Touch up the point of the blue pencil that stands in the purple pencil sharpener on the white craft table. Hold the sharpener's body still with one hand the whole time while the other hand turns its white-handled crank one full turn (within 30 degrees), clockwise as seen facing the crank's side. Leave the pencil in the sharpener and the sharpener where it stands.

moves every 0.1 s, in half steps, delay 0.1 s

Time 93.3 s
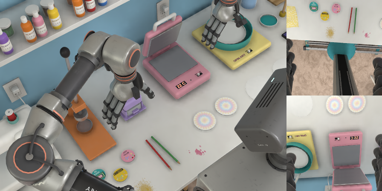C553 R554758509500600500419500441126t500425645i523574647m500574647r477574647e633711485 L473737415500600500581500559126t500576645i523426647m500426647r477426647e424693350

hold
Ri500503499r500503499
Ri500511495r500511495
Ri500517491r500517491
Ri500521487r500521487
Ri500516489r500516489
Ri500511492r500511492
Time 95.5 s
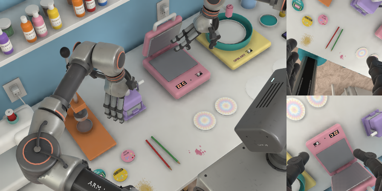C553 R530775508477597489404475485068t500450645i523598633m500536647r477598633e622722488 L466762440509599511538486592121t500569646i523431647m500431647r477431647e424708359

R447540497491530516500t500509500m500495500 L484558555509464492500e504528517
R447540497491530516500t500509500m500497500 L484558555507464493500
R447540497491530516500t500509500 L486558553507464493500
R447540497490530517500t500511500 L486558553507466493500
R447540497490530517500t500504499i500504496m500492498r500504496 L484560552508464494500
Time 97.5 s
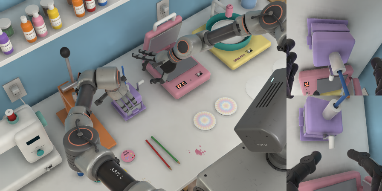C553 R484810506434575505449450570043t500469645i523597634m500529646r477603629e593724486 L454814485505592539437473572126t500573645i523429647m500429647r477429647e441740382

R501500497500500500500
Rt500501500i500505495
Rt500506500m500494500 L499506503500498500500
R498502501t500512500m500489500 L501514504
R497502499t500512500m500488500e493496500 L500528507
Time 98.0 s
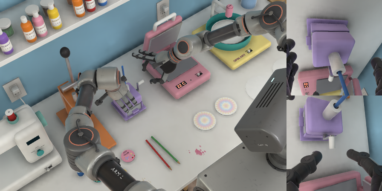C553 R484810505434575505449450570033t500474645i523599633m500525647r477601631e593724486 L454815485504592539436473572126t500573645i523429647m500429647r477429647e442740383

R496504498t500512500m500488500e490494500 L499542513
R493506497t500504499m500495499 L501550516
R492508496t500513495i500502498m500480492r500499500 L502550518t500499500
R492508496t500504500i500504496m500496500r500502498 L501540516t500493500i500506500m500506500r500506500
R491510497t500508497i500503497m500489496r500501499 L501528512t500488500i500511500m500511500r500511500
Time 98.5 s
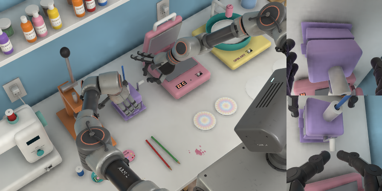C553 R482812505434575505449450570000t500488643i523597634m500506643r477598633e591724486 L454827489505592539436473572122t500571645i523431647m500431647r477431647e450749388

R491512497t500516493i500501499m500480489r500500499 L500516507t500489500i500511500m500511500r500511500
R491512497t500499501i500505495m500500501r500504497 Lt500491500i500511500m500511500r500511500
R489512498t500499501i500501499m500501502r500499500 L500502500t500500501i500506500m500506500r500506500
R490510500t500496503i500506494m500508504r500506495 Lt500496503i500502501m500502501r500502501
R490510500r500504496 L498502501t500481503i500507501m500507501r500507501
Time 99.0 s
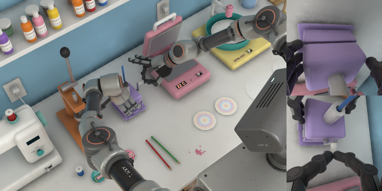C553 R479815504434575505449450570000t500489644i523596635m500506645r477597634e588728485 L455829490504592539436473572104t500564646i523442647m500442647r477442647e452750388

R492512498t500498501m500505502r500507494 Lt500466502i500514502m500514502r500514502
R493510500r500503497 L500504500m500515501r500515501
R494506502 Lt500466498i500520500m500520500r500520500
R496504501 L500508500
R497504499
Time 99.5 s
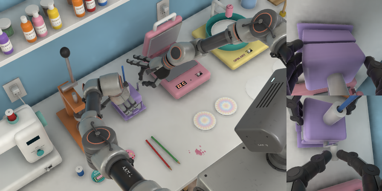C553 R478817504434575505449450570007t500487645i523598633m500511647r477602629e586730484 L454829490505592539436473572100t500560646i523443647m500443647r477443647e452751389

L499508498i500518501
R498502501
hold
hold
R496510508 L500508500
R492518513499500498500
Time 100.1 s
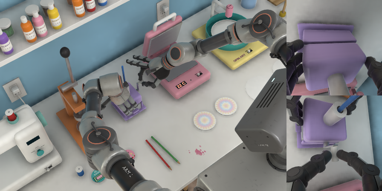C553 R477817504434575505449450570007t500487645i523598633m500511647r477602629e585731484 L455829490505592539436473572100t500561646i523443647m500443647r477443647e452751389

R492514513
R489504512
R487504516
R484508523
R482514527
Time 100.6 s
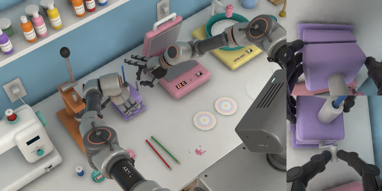C553 R474820508434575505448451570007t500487645i523598633m500511647r477602629e582736482 L455829490505592539436473572100t500561646i523443647m500443647r477443647e452751389

R481524525
R482532524
R488538518
R492542510
R497544502
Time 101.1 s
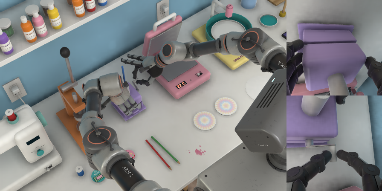C553 R471828513435576504448451570007t500487645i523598633m500511647r477602629e576748477 L455829490505592539436473572100t500561646i523443647m500443647r477443647e452751389

R502544496
R508544490
R511546488t500501501
R513550487t500501501
R515546483 L498508501
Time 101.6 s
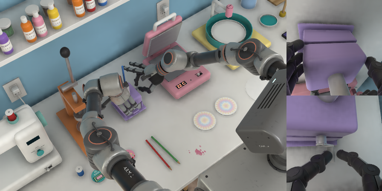C553 R473837510434575504448451570002t500492642i523598633m500511647r477602629e577755475 L455829490505592539436473572100t500562645i523444647m500444647r477444647e453751389

R518542480t500493505 Lt500466500m500517501r500517501
R519524475t500495503
R522500468t500498501m500495498
R523484470t500500499m500496498
R518476473
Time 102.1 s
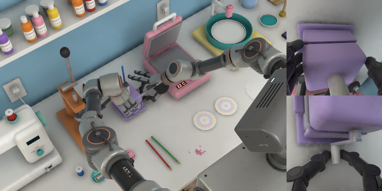C553 R478842503434575505449450570009t500486646i523598633m500513647r477602629e584752479 L455829490505592539436473572100t500561645i523444647m500443647r477443647e452751389

R515468480t500501499m500497499
R512464485
R504460492
R500458500
R496456508
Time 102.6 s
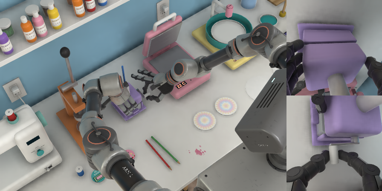C553 R481833499434575505449450570007t500486645i523598633m500511646r477602629e587739483 L455829490505592539436473572100t500561645i523444647m500443647r477443647e452751389

R491458511
R485460517t500501499
R485462520t500502499
R484470523
R485482520
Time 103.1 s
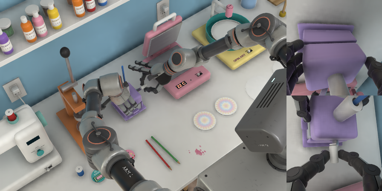C553 R478822503434575505448450570011t500484646i523598633m500513647r477602629e585732484 L455829490505592539436473572100t500561645i523443647m500443647r477443647e452751389

R487490516t500504499
R491496511t500505498
hold
R499502503
Rt500503499
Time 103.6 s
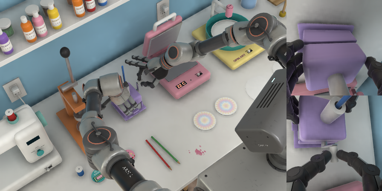C553 R476820505434575505448450570006t500487645i523598633m500511646r477602629e584732483 L455829490505592539436473572100t500561645i523444647m500443647r477443647e452751389

hold
hold
Rt500501500
R499504503
hold
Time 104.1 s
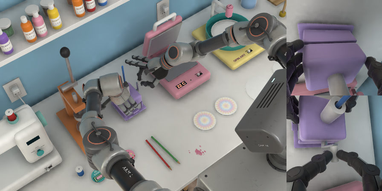C553 R476820506434575505448450570005t500488644i523598633m500511646r477602629e584733483 L455829490505592539436473572100t500561645i523444647m500443647r477443647e452751389

R498504501
Rt500499500
Rm500499500
hold
L498502501500500500500
Rt500499501
hold
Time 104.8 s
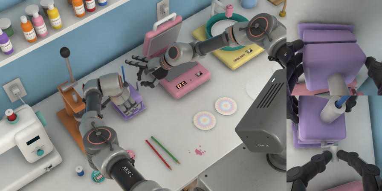C553 R476820506434575505448450570007t500487644i523598633m500512647r477602629e584733483 L455829490505592538436473572100t500561645i523443647m500443647r477443647e452751389

hold
L500500500500500500500
hold
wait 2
R503500501 L500504500t500477501i500512501m500513501r500513501
R507494500 L498506501501500502500t500493501i500504500m500504500r500504500
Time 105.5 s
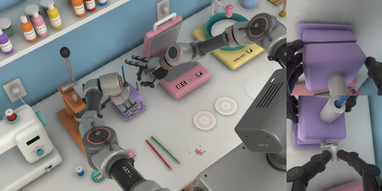C553 R476820506434575505448450570008t500486645i523598633m500512647r477602629e584733483 L455829490505592538436473572100t500561645i523443647m500443647r477443647e452751389

R513486498m500498499 Lt500501500i500499500m500499500r500499500
R521476498t500498499m500501499 L499502498t500501500i500499500m500499500r500499500
R529468497t500492500m500508500 L499494496t500502500i500498500m500498500r500498500
R537462494t500487500m500514501 L499484491t500502500i500498500m500498500r500498500
R543458488t500486500m500515501 L499464481t500505500i500494500m500494500r500494500
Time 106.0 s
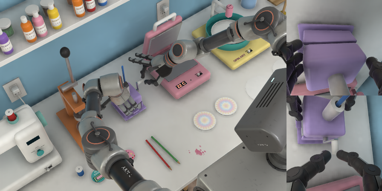C553 R482814505434575505449450570014t500483645i523598633m500515646r477602629e591724486 L454829490504592539436473572105t500564645i523441647m500441646r477441646e450749387

R543456485m500511500 L500446471t500508500i500489500m500490500r500490500
R545458484 L506434462t500507501i500491501m500490501r500490501
R545460481e540448502 L509430453i500492500m500493501r500493501
R544464480e538446499 L513430445499500498500t500505500i500495500m500495500r500495500
R541470479t500499500 L520436440
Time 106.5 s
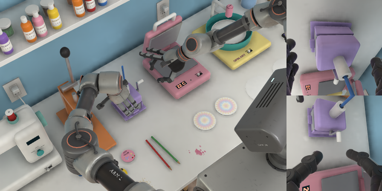C553 R494802501434575505449450570039t500471645i523598633m500528647r477602629e602709487 L456813480504592540436472572126t500573646i523428647m500428647r477428647e436736377

R535476481 L525450442
R528482484 L526464449
R518488490 L519480463
R509494496 L511490478
R503498498 L508496490
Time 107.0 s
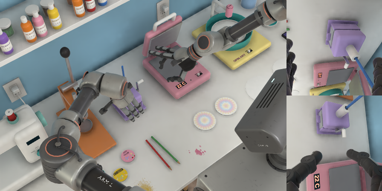C553 R502797497434575505449450570040t500471645i523598633m500528647r477602629e608703486 L461802467504592540436472571126t500576645i523426647m500427647r477427647e429728369

hold
Lt500499500
hold
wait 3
R500498500
R500498500498500501500
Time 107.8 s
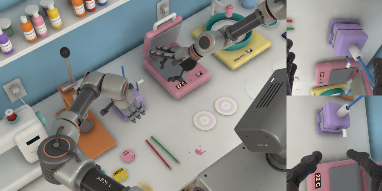C553 R502797496435575505448451570040t500471645i523598633m500528647r477602629e608703486 L462802466504592539436473572126t500575645i523426647m500427647r477427647e429728369

hold
hold
hold
hold
hold
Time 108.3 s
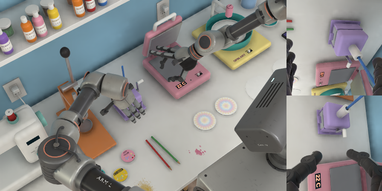C553 R502796496434575504449451570040t500471645i523598633m500528647r477602629e608704486 L462802466504592539436473572126t500575645i523426647m500427647r477427647e429728369

hold
hold
hold
hold
hold
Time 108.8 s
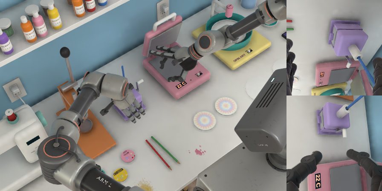C553 R502796496434575504449451570040t500471645i523598633m500528647r477602629e608704486 L462802466504592539436473572126t500575645i523426647m500427647r477427647e429728369

done
